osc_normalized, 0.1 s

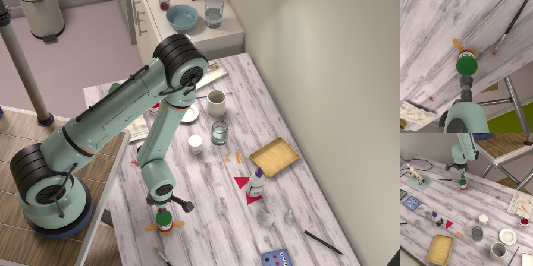R 495 78 110, 0 0 -100, 0 -100 0, 40. Camera 718 -503 1403, -11 57 -82, 98 21 2

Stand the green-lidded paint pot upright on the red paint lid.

[-0.001, -0.001, 0.077, 0.000, 0.000, 0.000, -1.00]
